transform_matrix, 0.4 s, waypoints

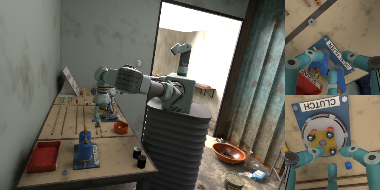R 528 -16 112, 0 0 -100, 6 100 0, 32, tips 0 -25 147, 20 12 147, -20 12 147. L 395 355 168, 0 -1 -100, -88 -48 1, 37, tips 0 27 147, 23 -13 147, -23 -13 147. Base. Camera -29 1157 550, 24 -94 -24, -95 -28 13
right matrix: -0.998 0.062 0.000 0.528 0.062 0.998 -0.001 -0.016 0.000 -0.001 -1.000 0.112; gripper: 0.032; thumb: 0.000 -0.025 0.147; index: 0.020 0.012 0.147; middle: -0.020 0.012 0.147
left matrix: 0.478 -0.878 -0.004 0.395 -0.878 -0.478 -0.006 0.355 0.003 0.006 -1.000 0.168; gripper: 0.037; thumb: 0.000 0.027 0.147; index: 0.023 -0.013 0.147; middle: -0.023 -0.013 0.147
base: 0.000 0.000 0.000

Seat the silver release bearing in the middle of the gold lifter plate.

right matrix: -0.998 0.062 -0.001 0.494 0.062 0.998 -0.001 -0.078 0.001 -0.001 -1.000 0.162; gripper: 0.050; thumb: 0.000 -0.033 0.147; index: 0.028 0.017 0.147; middle: -0.028 0.016 0.147
left matrix: 0.750 -0.661 -0.001 0.435 -0.661 -0.750 -0.007 0.430 0.004 0.006 -1.000 0.208; gripper: 0.038; middle: -0.023 -0.014 0.147
